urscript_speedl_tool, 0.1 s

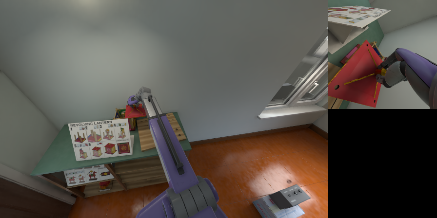R -246 582 721, -4 88 47, -100 0 -8, 17, tips 15 31 122, 24 61 123, 6 64 123, -8 29 64, -17 31 56. Base. Camera 860, 0 65 76, 100 0 0

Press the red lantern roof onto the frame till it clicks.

speedl(in_tool([-0.074, 0.221, 0.019, 0.01, 0.03, 0.04]), a=5)
rq_move(250)
set_thumb([0.000, 0.000, 0.000])
set_index([0.000, 0.000, 0.000])
set_middle([0.000, 0.000, 0.000])
set_ring([0.000, 0.000, 0.000])
set_little([0.000, 0.000, 0.000])
set_base([0.000, 0.000, 0.00])
